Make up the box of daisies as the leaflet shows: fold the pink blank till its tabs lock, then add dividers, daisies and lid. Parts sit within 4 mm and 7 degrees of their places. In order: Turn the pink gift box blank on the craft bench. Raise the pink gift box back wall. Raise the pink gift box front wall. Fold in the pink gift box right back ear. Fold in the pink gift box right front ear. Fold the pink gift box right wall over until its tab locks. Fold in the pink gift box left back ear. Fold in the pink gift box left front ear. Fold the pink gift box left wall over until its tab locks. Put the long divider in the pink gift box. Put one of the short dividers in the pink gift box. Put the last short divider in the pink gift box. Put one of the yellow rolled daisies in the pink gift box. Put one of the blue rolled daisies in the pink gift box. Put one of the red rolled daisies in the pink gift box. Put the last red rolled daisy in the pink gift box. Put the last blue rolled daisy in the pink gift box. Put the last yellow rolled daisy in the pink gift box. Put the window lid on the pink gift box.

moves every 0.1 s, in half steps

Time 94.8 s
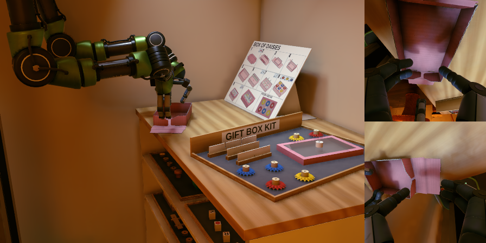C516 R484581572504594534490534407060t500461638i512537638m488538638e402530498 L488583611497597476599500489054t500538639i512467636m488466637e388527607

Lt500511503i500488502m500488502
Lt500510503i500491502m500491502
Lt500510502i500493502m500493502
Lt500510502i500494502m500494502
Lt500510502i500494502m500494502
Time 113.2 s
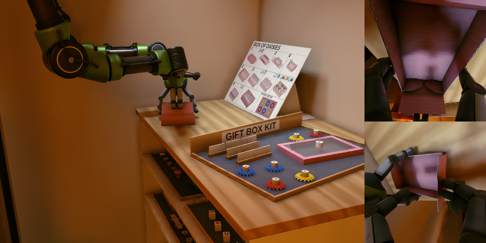C516 R491578596499589546502546411059t500461637i512537638m488538638e419527509 L491592614501596472600500502122t500575645i512437646m488437647e389527608

Ri500499500
Rt500504494m500496494 Lt500488504
R500500494t500512492i500499500m500488493 Lt500487505i500512502m500509502
R503502484i500499500m500488494
R502506460t500510497i500501500m500502501 Li500513502
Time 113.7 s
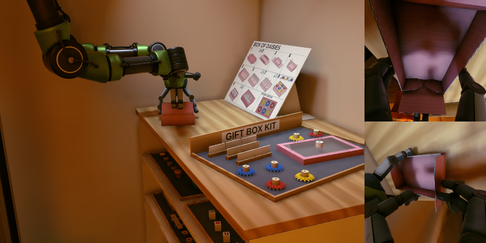C516 R492579595499589546502546411044t500472630i512537638m488528632e419527509 L491592614501596472600500502122t500575645i512437646m488437647e389527608

R501510433497502500500t500510499i500501500 Lt500487504
R498514415494502500500t500513500
R499516405t500500499i500499500m500500499
R499518402492500501500t500501498i500494496m500494496
R498520399489500501500t500503497i500490494m500491495
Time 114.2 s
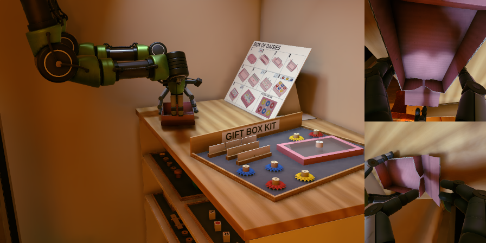C516 R492582578499590544501544410036t500480629i512534636m488531632e415528504 L491592614501596472600500502121t500575645i512437646m488436647e389527608

R500522398487500500500t500506497i500491494m500492496
R499526402t500503501i500497496m500497499
R497536438503498500500t500502502i500492498m500491501
R498544477518498500500t500502502i500487499m500489501
R497552510531498500500t500502501m500489501
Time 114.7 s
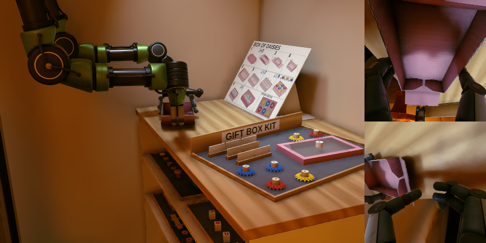C516 R492588565499589545502545411017t500485629i512520631m488518631e412529500 L491592614501596472600500502121t500575645i512437646m488436647e389527608

R499552526537500500500i500493500m500495500
R499538541534502500500i500495500m500496500
R500518552527502499500t500502499i500499499m500499499
R497504553521502500500t500505497i500497498m500497498
R499494548518502500500t500500501i500499500m500499500
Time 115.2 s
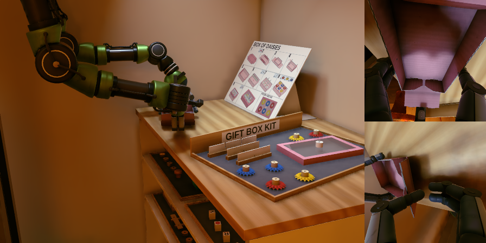C516 R492593573499578562502562422005t500491626i512514629m488513629e416528501 L491592614501596472600500503121t500575645i512437646m488436647e389527608

R497496544518500500500t500499502i500498500m500498500
R498494543518500500500t500495504i500499501m500500501
R498494537518500500500t500496503
R499492536518500500500t500496503
R497490534518500500500
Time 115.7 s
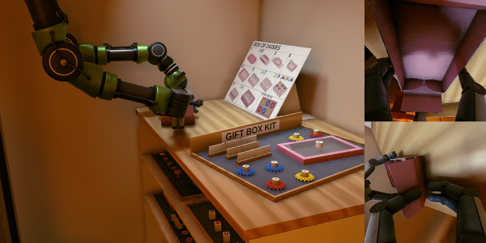C516 R492592582499570572501572430010t500486630i512513630m488513630e419527503 L491592614501596472600500503121t500574645i512437646m488436647e389527608

R497490534518500500500t500499500
R496490536t500500499
R499492538
R499494536
R498498530
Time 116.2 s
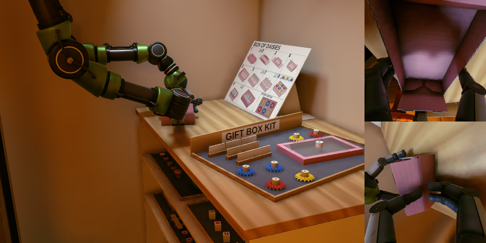C516 R492590589499565576501576435009t500486629i512513630m488513630e422526506 L491592614501596472600500503121t500574645i512437646m488436647e389527608

R498500524
R498502522
R497508516
R499518510
R498526506
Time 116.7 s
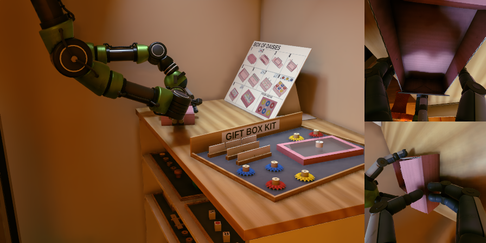C516 R492591592499564577501577436009t500487628i512513630m488513630e424526507 L491592614501596472600500503121t500574645i512437646m488436647e389527608

R497528503t500498503
R497516503494498500500
R497502503486498501500
R496496507476500501500
R497496510466500500500
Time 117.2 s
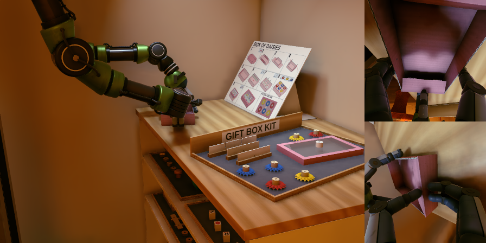C516 R492593593498570571502571430011t500485630i512513630m488513630e425526508 L491592614501596472600500503121t500574645i512437646m488436647e389527608

R497496510462500499500
R498500509460500501500
R498502506460500501500m500498500
R498504506460502501500t500501500i500498500
R499506504459502499500
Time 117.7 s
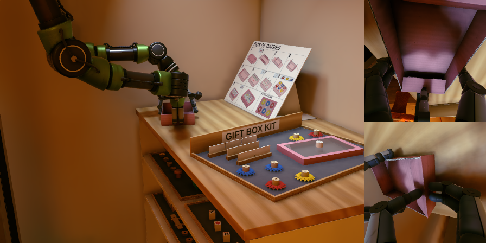C516 R492593593498586551502551414011t500486630i512514631m488514631e422526509 L491592615501596472600500502121t500574645i512437646m488436647e389527608

R497508503459500499500i500497500
R497510503459500499500m500497500
R499512502459500499500
R499514502459500499500
R498518499462500499500
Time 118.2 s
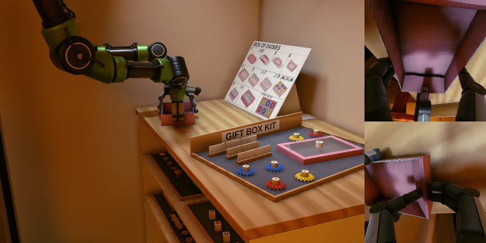C516 R492595593499597525502525403009t500487629i512513631m488513631e424525513 L491592615501596472600500503121t500574645i512437646m488436647e390527608

R498520499462500499500
R498522496463502500500m500498499
R498522496462500499500
R498522496464500499500
R498520496472500500500
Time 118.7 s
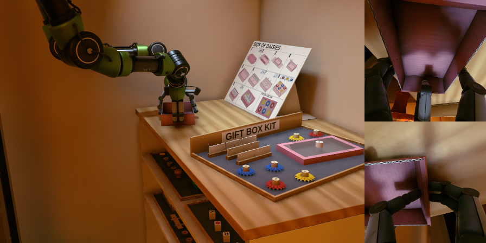C516 R492598593500600502502502400010t500485630i512513631m488512630e428522520 L491592615501596472600500503121t500574645i512437646m488436647e389527608

R497516495
hold
hold
Rm500498500
hold
R496512492497500500500t500503499i500497499
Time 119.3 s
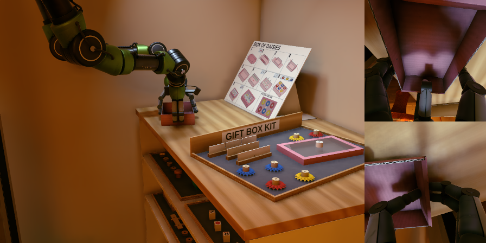C516 R492598593500600497502497400011t500486629i512513631m488513630e429521522 L491592614501596472600500503121t500574645i512437646m488436647e390527608

R496512492489500501500t500509495i500493496m500493497
R498510493479500500500t500514491i500489494m500489494
R498508493469500500500t500515490i500487493m500488493
R497506495466500500500t500514492
R497504495473500501500t500512493
